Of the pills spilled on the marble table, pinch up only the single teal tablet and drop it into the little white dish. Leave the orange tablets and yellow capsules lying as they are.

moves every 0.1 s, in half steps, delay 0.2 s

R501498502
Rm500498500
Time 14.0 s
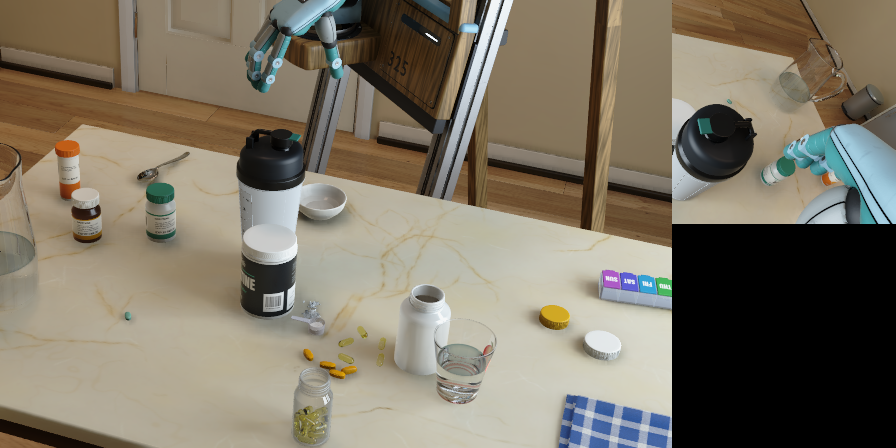C531 R498655605500600500412500452096t515488623i521606624m504606625r487607622l472604602e512556703

Ri498500500m500481499r500489501l500498501
Ri496500500m500456485r500458494l502476507
Ri495500500m502444462r502436467l506446496
Rm502458456r503448447l507438468
Ri498500500m502481468r502475456l504461454
Rl502488462
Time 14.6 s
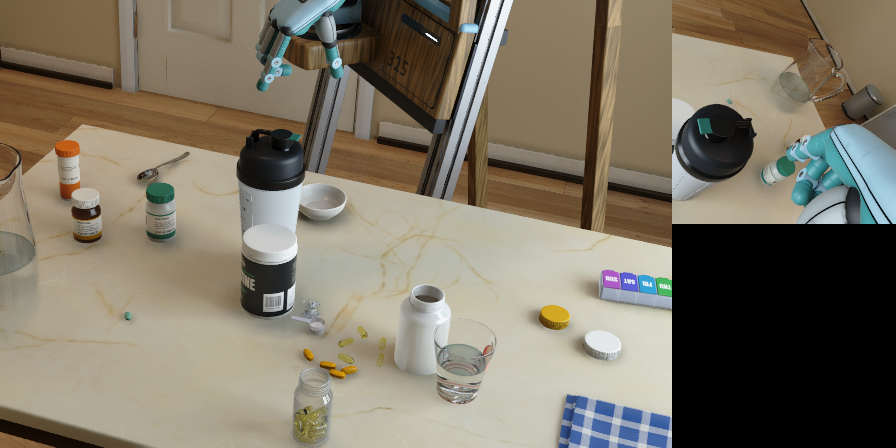C531 R498655605500600500412500452076t515488623i517605624m505553601r488551604l476564606e512556703

Rm500498493
Rm500500495r500501495l501500494
R500498500r500500498l500500498
R499498498r500500498
R495500494501502502500r500500498
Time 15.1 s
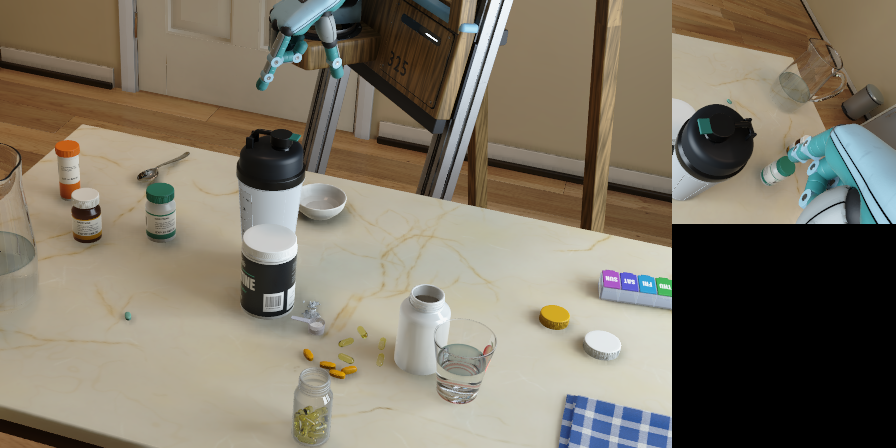C531 R498655605500600500412500452072t515488623i516605624m506543575r490540569l479539560e512556703

R490500490502502503500r500500498
R485500483502502503500e491506477
R480500480504502505500r500501499e484506472
R477502475504504505500e479508465
R473502473504506505500e477510462
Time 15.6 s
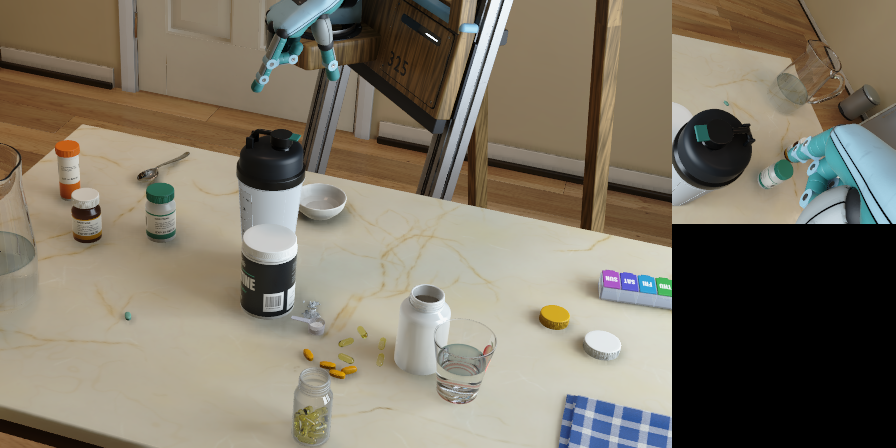C531 R496656603499600501412499453072t515488623i516605624m506544574r490539567l478539560e512556701

R469502471504506505500e472512461
R466502471504506502500e467514462
R463500470503506500500e461514464
R459500471503506500500e458514466
R458496474502508499500e455512469
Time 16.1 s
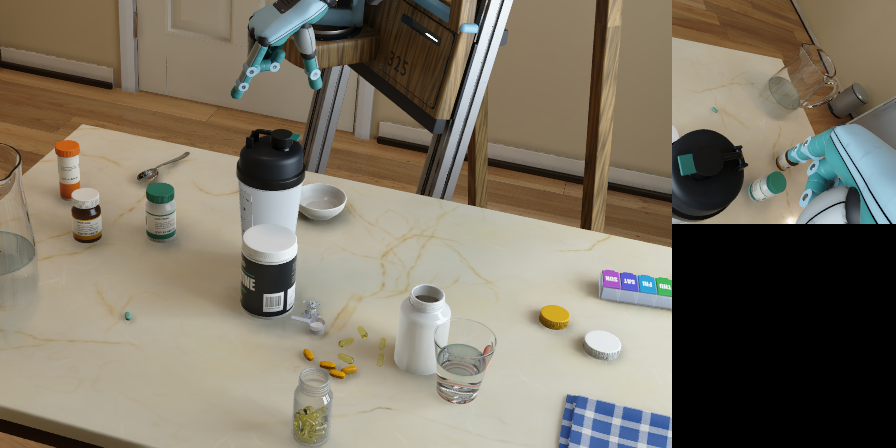C531 R490656597496600505410498457072t515488623i516605624m506544574r490540566l478539560e507558693

R461496477502508499500e455512473
R463494480e457512479
R468494484499506498500e461512484
R473494487e467508489
R481494491499504498500e475506493
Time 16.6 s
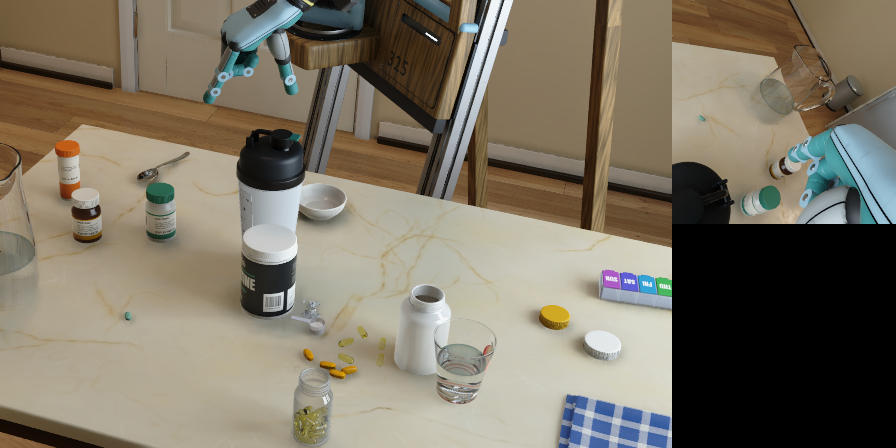C531 R481656591497600506408499461072t515488623i516605624m506544574r490540566l478539560e497561686

R489496496
hold
hold
hold
hold
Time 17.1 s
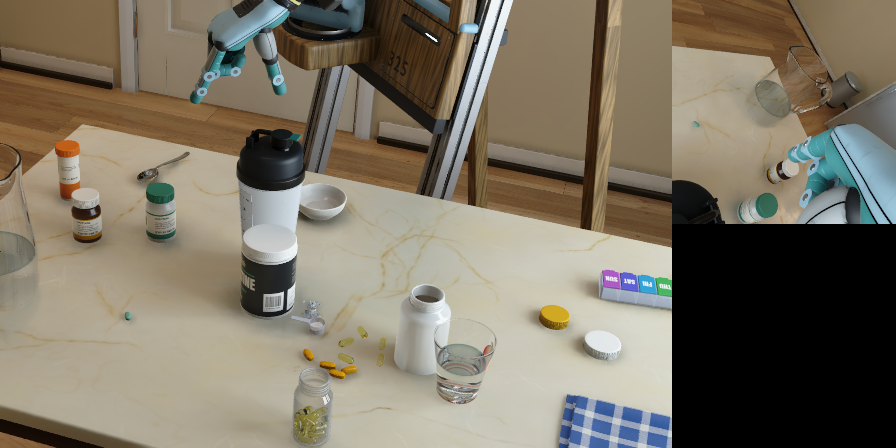C531 R478655589498600506407500463072t515488623i516605624m506544574r490540566l478539560e492563685

hold
R501496502
R502496503
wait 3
R489494496500502500500t500502501i500498501
R473488487t500506501i499495501
R453486477501504502500t500509501i499492501
R439488465503504500500t500511501i500490501
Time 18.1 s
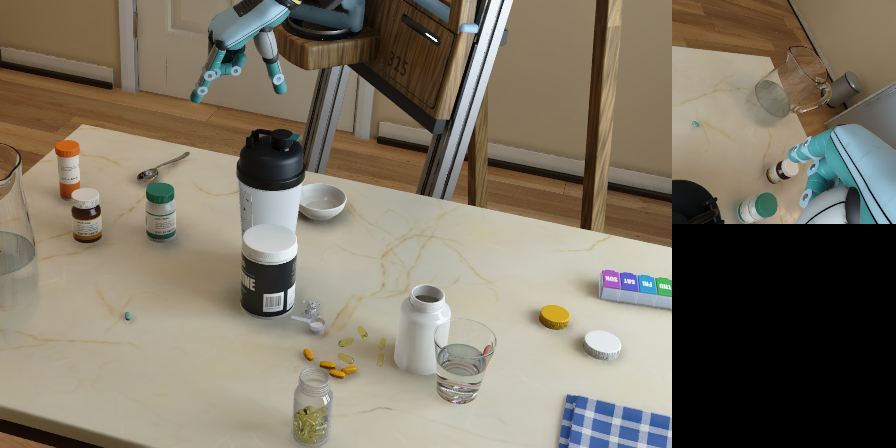C531 R477655589498600506407500463071t515488623i516605624m506544574r490540566l478539560e492563685

R430502455503506500500t500511501i500490500
R424518447503508500500i500489494
R427538442503508500500t500504499i500489489
R434554441504508502500t500501497i501490484
R447568442502506503500t500503494i501491488
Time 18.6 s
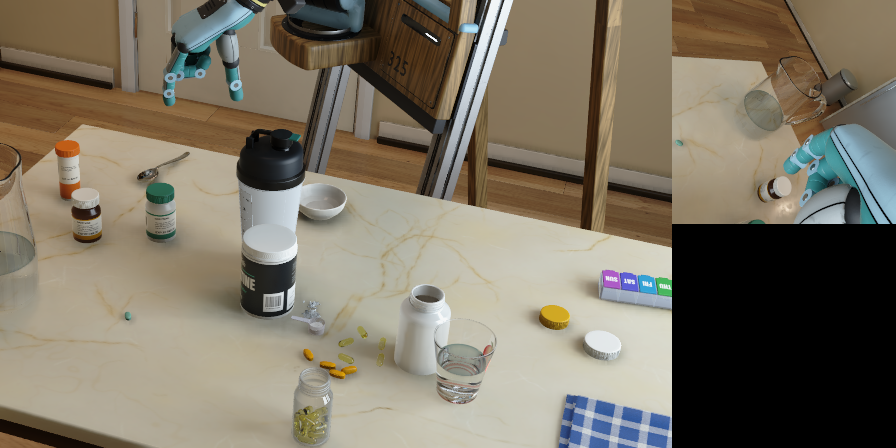C531 R465654582498600508406501467048t515503626i515589624m506544574r490540566l478539560e487567678

R455578446502506503500t500507488i501491493
R465584449501508502500t500510484i501490498
R469588451501508502500t500510487i501490500e475570429
R476592453503508500500t501510492i501495500e476572431
R480594455503508500500t501510497i501495500e482576431
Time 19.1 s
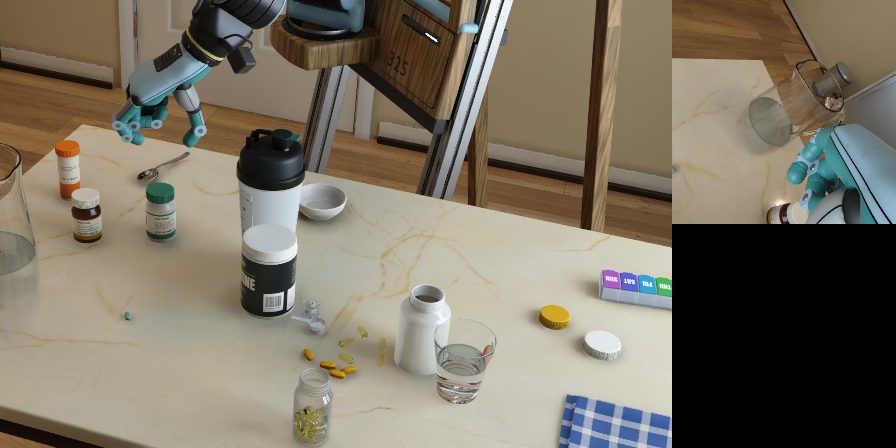C531 R453669569497599511404500472032t516511614i516573608m506544574r490540566l478539560e481579662

R484594457503508500500t502511499i501496500e489576434
R486596461502506503500t501509500e493580436
R487596462502506503500t500501500i500497499
R492596462502506503500t500502498i501493496m500500498r500500498l501500498
R494588465501506502500t500498500i499500500m501500500r500500501l501500500
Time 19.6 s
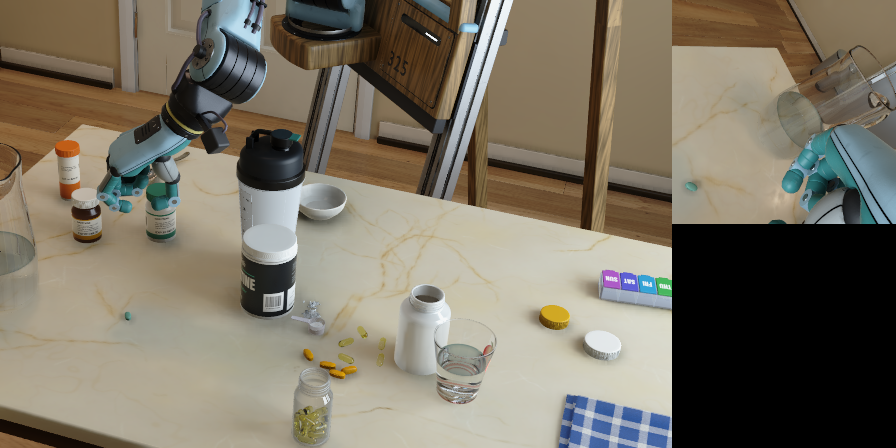C531 R448689559498599513402501478012t517527607i518564608m506544574r490540566l478539560e477595647

R494576472500506500500t500502500m500500501r500500501
R497556480500504500500t500502500i500500501m500500501r500500501
R498538487t501508498i502493497m500500497r500500497l500500498
R500520493t500502500i500501500m499500500r500500499l499500500
Rt500500501m500500501r500500501l500500501
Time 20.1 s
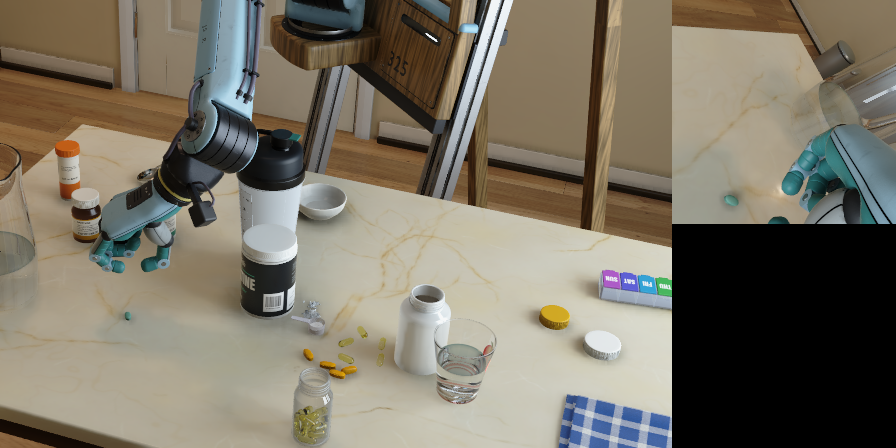C531 R446708552497599515402500482010t517529606i518563608m506543574r490540566l479539560e477612637

Rr500500502l500500501
Rr500500501
hold
hold
R498512497
R495528494500498500500
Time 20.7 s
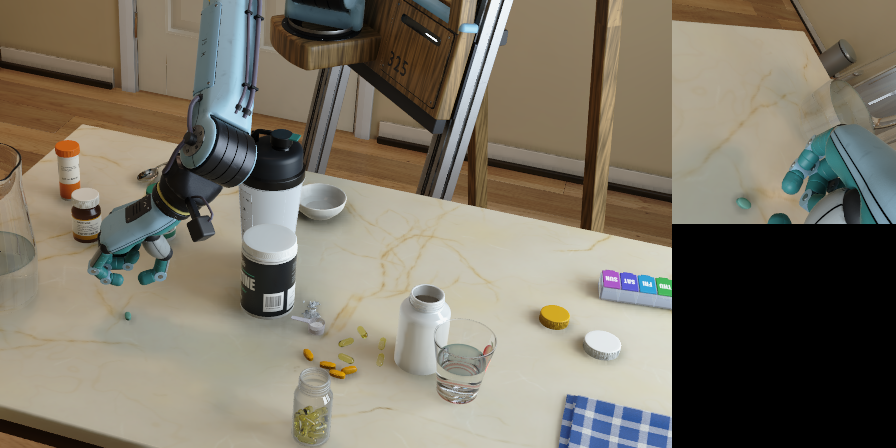C531 R446711551497599515402500482008t517530607i518564608m506543574r490540566l478539560e477614636

R493548490
R494556492
R496554495500498500500
R499544498
R500530500e494522495
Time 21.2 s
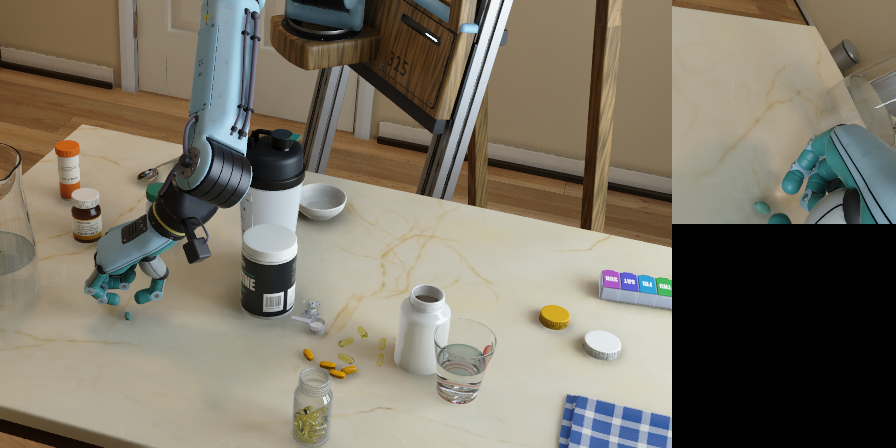C531 R445719549497599516402500482008t517530607i518564608m506543574r490540566l478539560e477620633

R500520503
R500510503
R502506503
hold
hold
Rt500503500i500498501
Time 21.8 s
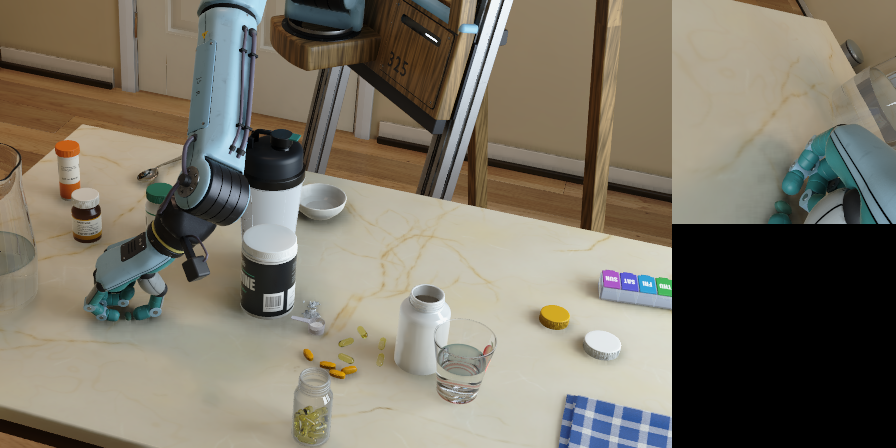C531 R444724549497599515402500481008t517530606i518563607m506543574r490540566l478539560e476624632

Rt500505500i500496501
hold
Ri500496501
Ri500496501
Rt500501500i500496501
Rt500501500i500496501
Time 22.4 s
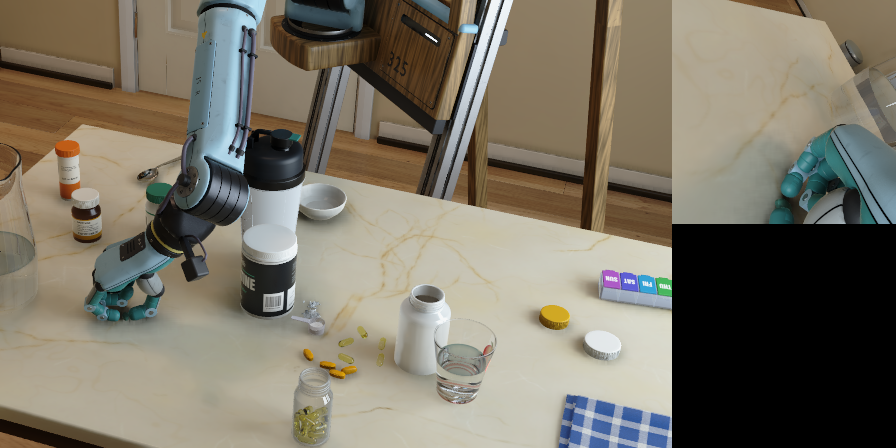C531 R444724549497599515402500481002t517535606i518561607m506543574r490540566l478539560e476624632

Rt500502500i500496501
Rt500502500i500496501
Rt500503500i500496500
Rt500498500i500500501
Rt501500499i501498499m500500499r500500498l501500499
R505502504m500500497r500500497l501500497
R505492504t500502499i500497499
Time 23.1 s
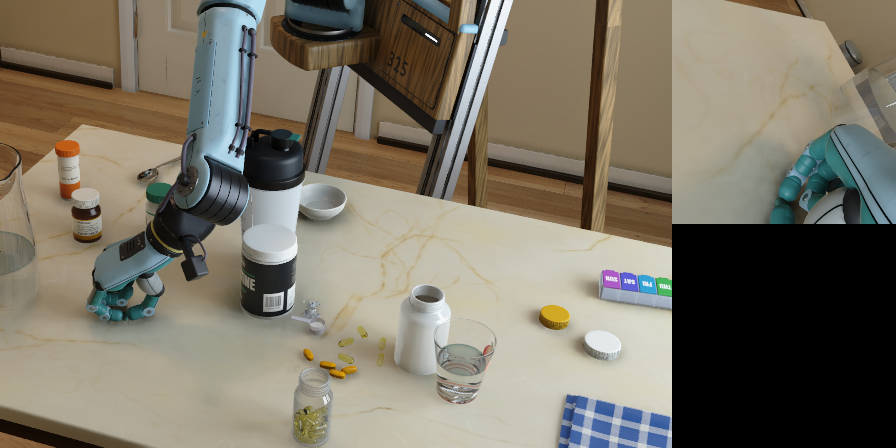C531 R444724549497599515402500481000t517537607i518557608m506543574r490540566l478539560e476624632

R504482502t500502499m500500497r500500497
R504474502m500500497r500500497l500501498
R501468502m500500497
R501462502m500500497r500501498l500501498
R501458502
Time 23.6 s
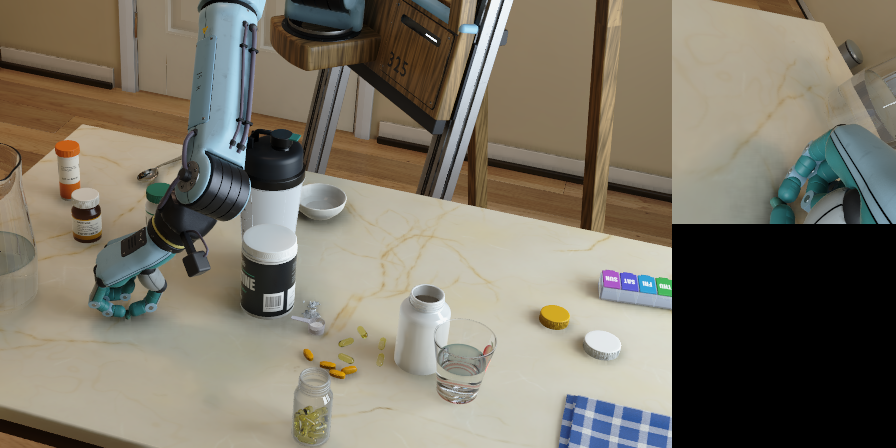C531 R445722549497599515402500481000t518537606i519556607m506544570r490540562l479540556e476623632

R501456502r500501499
R501460502
R500464503
R500474503i500498499
hold
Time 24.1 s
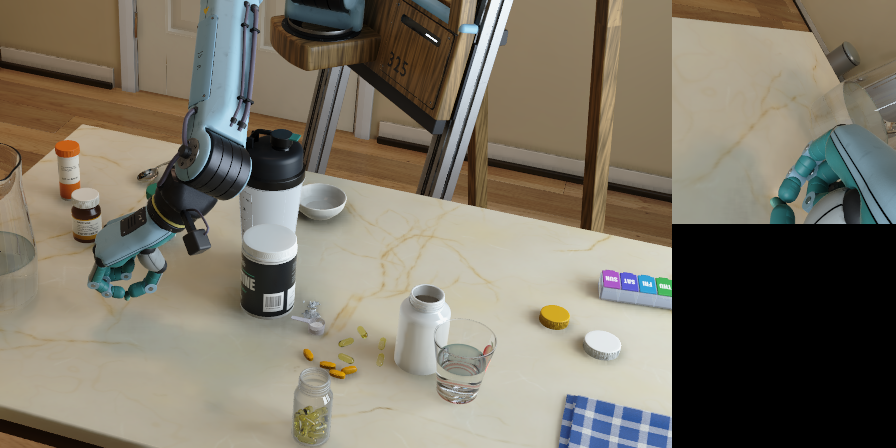C531 R445715549497599515402500481000t518537606i519556607m506544567r490541560l479540554e477618634

hold
hold
hold
R503484518
R506472535
R509450563498498501500
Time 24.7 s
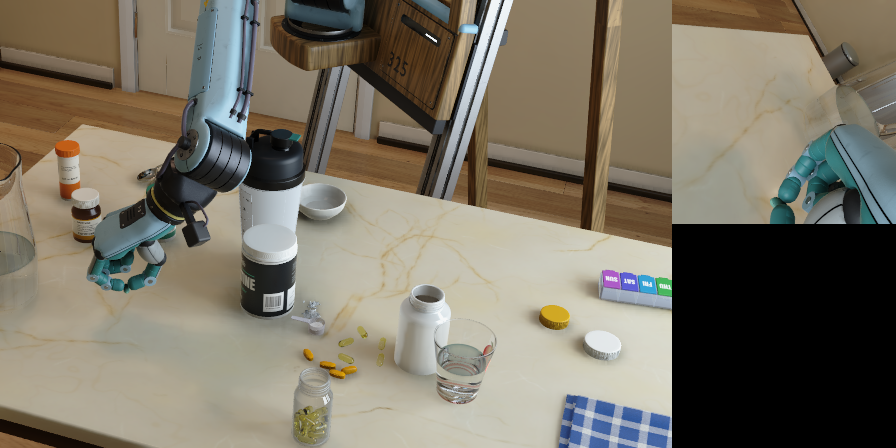C531 R445712549497599515402500481000t518537606i519556607m506544567r490541560l479540554e477617635

R513436585e493398562
R519426600500496500500
R524426607
R529430610
R533434612502498499500
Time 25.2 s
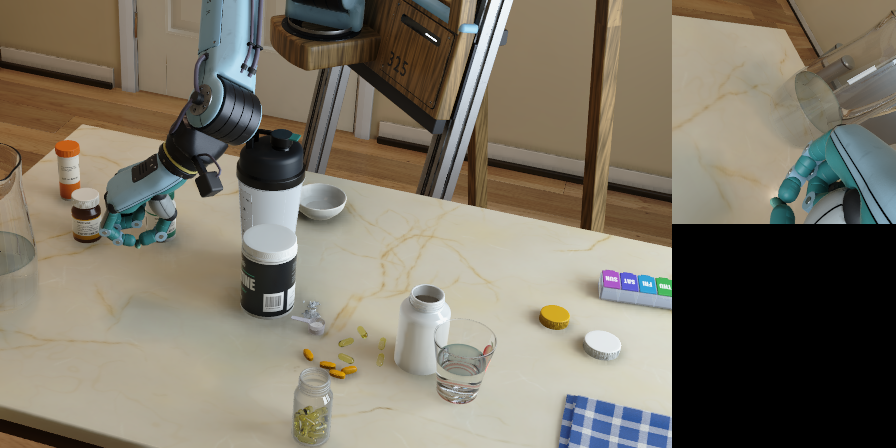C531 R446702562496599515402499480000t518537606i519556607m506544567r490541560l479540554e476600644

R540442612502496499500
R547450612
R559464611
R568478609500498500500
R578496602500496500500e536452558
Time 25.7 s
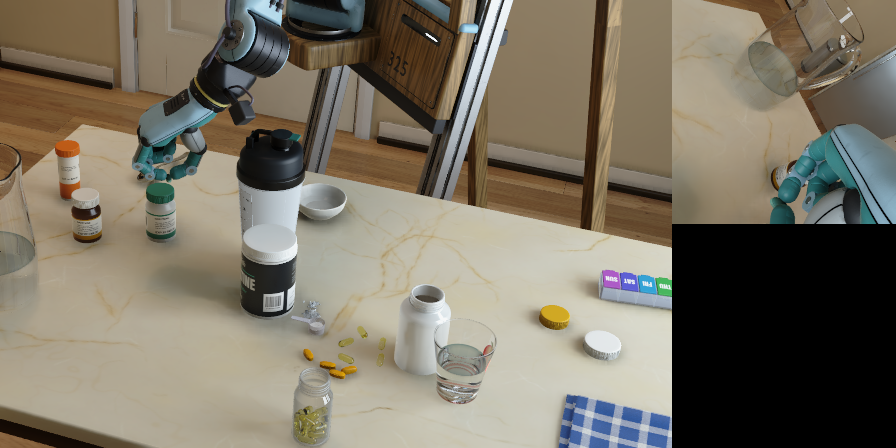C531 R454689585497599515403500477000t518537606i519556607m506544567r490541560l479540554e481579662

R584512594
R592530584
R596542573502498499500
R597552565502496499500
R598558559
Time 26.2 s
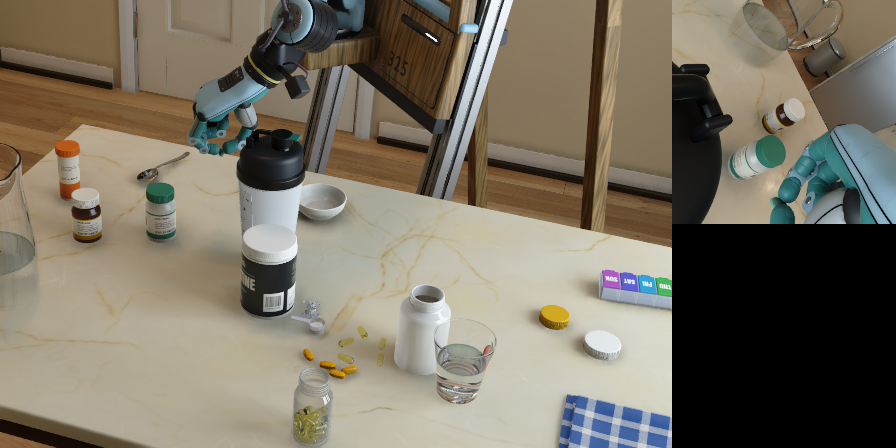C531 R472690608496599514403500475000t518537606i519556607m506544567r490541560l479540554e490569674

R600562558
R600562555501498502500
R604560553
R602558547500498500500e542530452
R584554533
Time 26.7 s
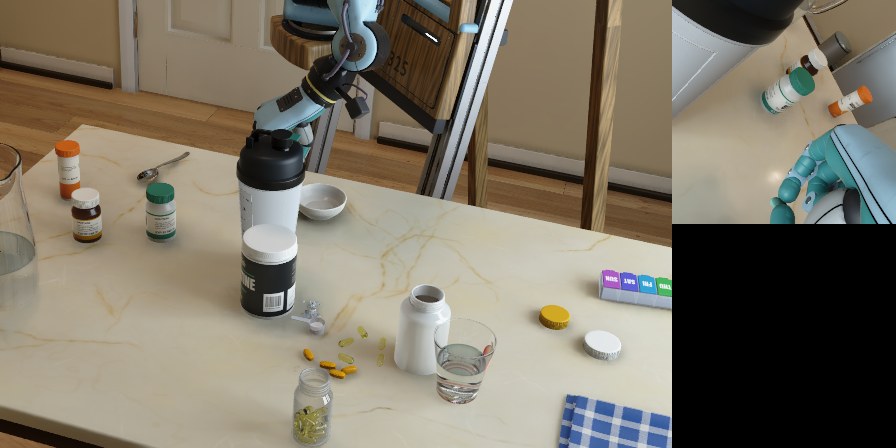C531 R491702619496599515404500473000t518537606i519556607m506544567r490541560l479540554e498570670

R559552519
R533544508
R517536503
R506520501
hold
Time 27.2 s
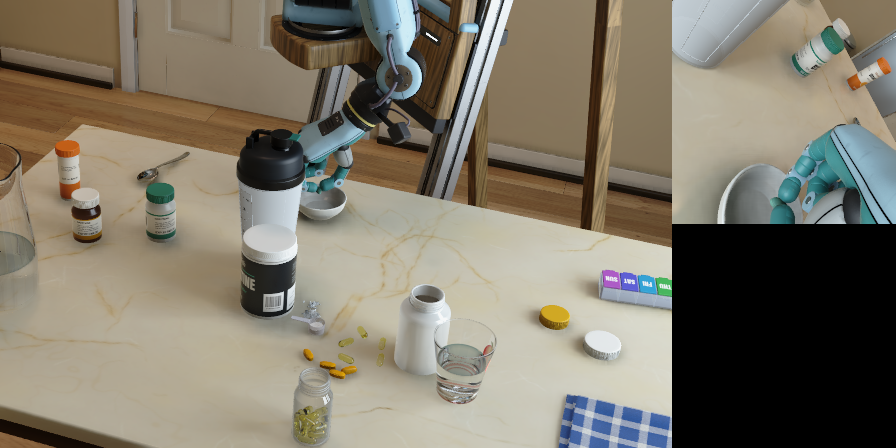C531 R508714626495599514404500473000t518537606i519556607m506544567r490541560l479540554e506577659

hold
hold
Rt500501500
Ri500499500
Rt500499500i500501500
R501500502
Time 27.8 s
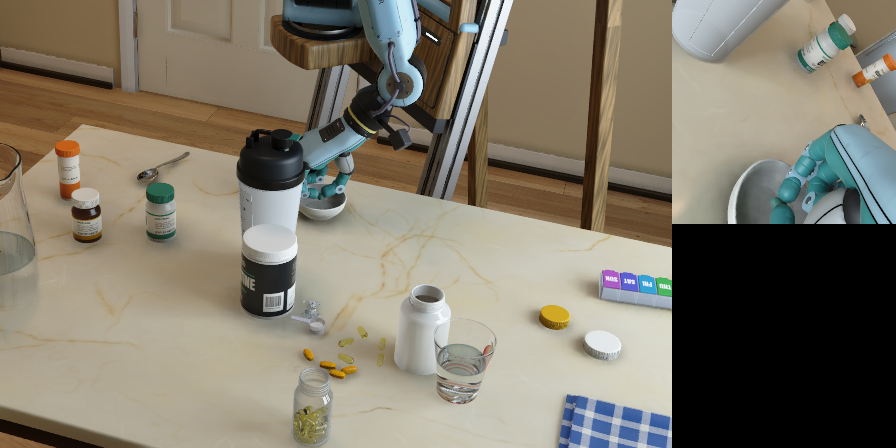C531 R508716625496599515404500472000t518537606i519556607m506544567r490541560l479540554e506579657

Rt500498500i500502500
Rt500495500i499505500m500500502r500500502l500500502
R501498502t500495501i499506501m500501503r500499503l500499503
Rt500497500m500500505r500498503l501498503
Rm500500505r500499503l501499503
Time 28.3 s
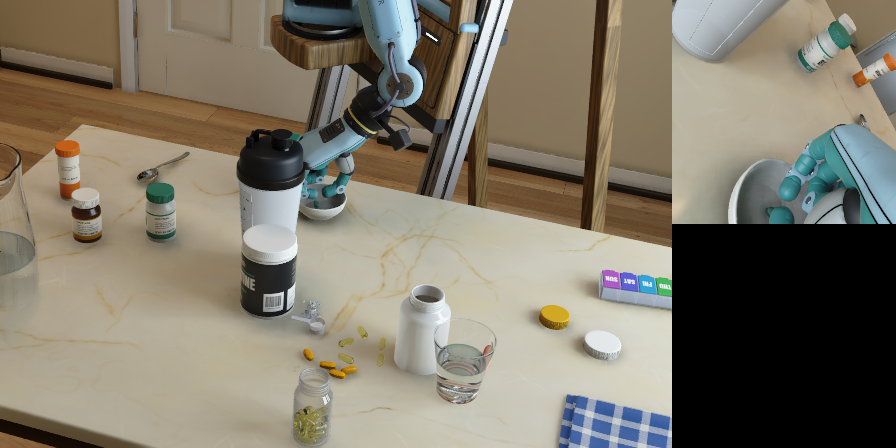C531 R508716625496599515404500473001t517535606i519558607m506543568r490541560l479540555e506579657

Rl500500502
R501496502t500498500i500501500
R501480502t500494501i500505499r500501501l500500501
R500460503t500492502i499508500r500501501
R500432507t499491501i498510500
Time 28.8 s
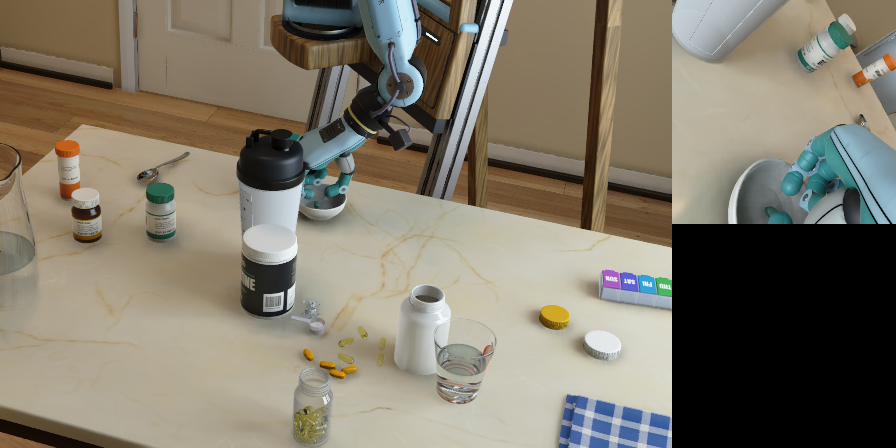C531 R508716626496599515404500473007t517532606i518563608m507544574r490540565l479539559e506579657

R499408513t498492500i499510500
R499396526t499493499i499506500
R500394537t499496499
R499410543
R501428542t500499500
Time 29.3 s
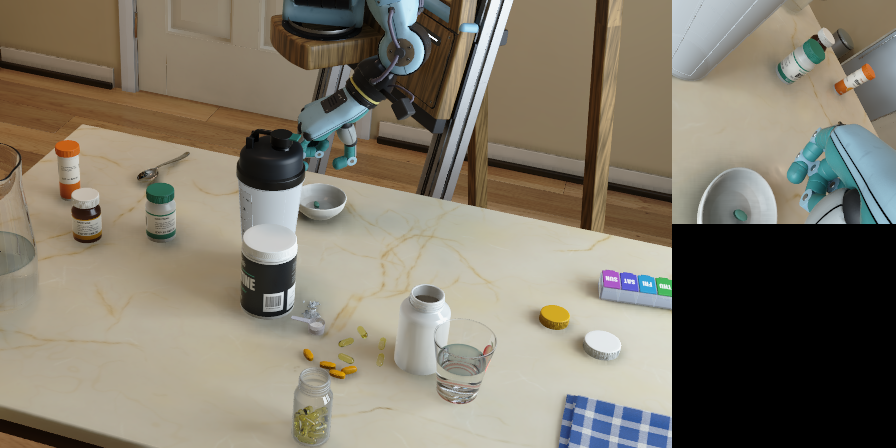C531 R508704627496599514404500473024t516521607i516575608m506544574r490540566l479539559e505570670

R501448532
R501464524
R501478514
hold
hold
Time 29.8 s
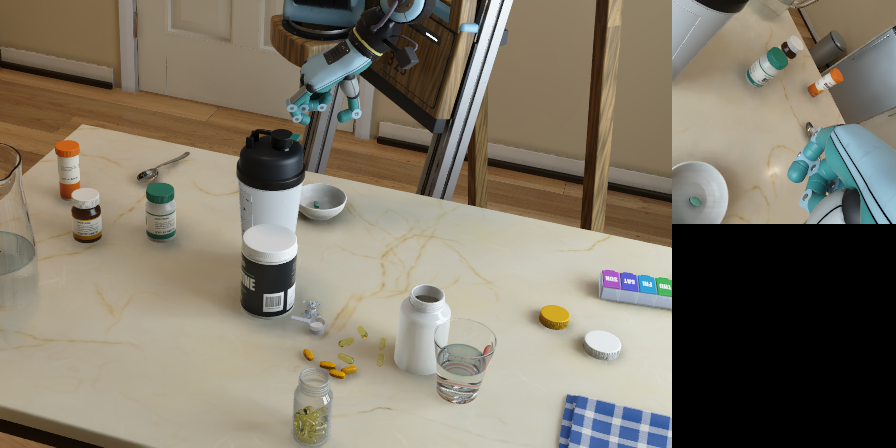C531 R508687635496599514404500472027t516517607i516576608m506544574r490540566l479539559e506560687

hold
hold
hold
hold
hold
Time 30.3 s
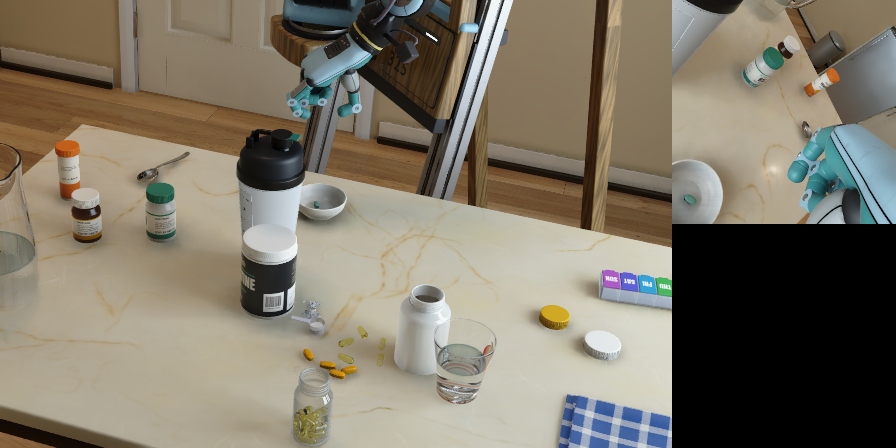C531 R508686636496599515404500473027t516517607i516576608m506544574r490540566l479539559e506560689

hold
hold
hold
hold
hold
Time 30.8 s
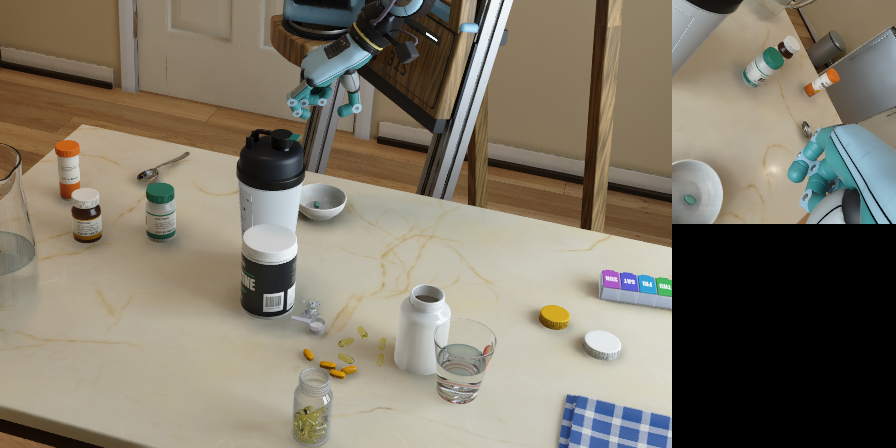C531 R508686636496599515404500473027t516517607i516576608m506544574r490540566l479539559e506560689

done
